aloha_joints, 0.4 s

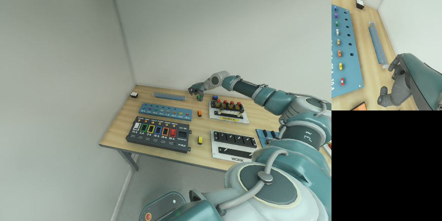R joints 55 79 -65 88 88 -44 -6, 548 -441 102, 0 1 -100, 98 21 0, 27, tips 16 18 107, 16 75 108, 7 44 74, -10 40 66, -22 39 60. Torso joints 690. Base. Camera 124 -38 608, 60 -27 -75, -41 -91 0
[0.966, 1.385, -1.128, 1.530, 1.544, -0.767, -0.113, 0.28, 0.016, 0.018, 0.107, 0.016, 0.075, 0.108, 0.007, 0.044, 0.074, -0.010, 0.040, 0.066, -0.022, 0.039, 0.060, 0.690, 0.000, 0.000, 0.000]

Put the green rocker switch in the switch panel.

[1.003, 1.284, -1.177, 1.340, 1.320, -0.741, 0.218, 0.28, 0.016, 0.018, 0.107, 0.016, 0.075, 0.108, 0.006, 0.043, 0.074, -0.010, 0.040, 0.066, -0.021, 0.039, 0.060, 0.691, 0.000, 0.000, 0.000]
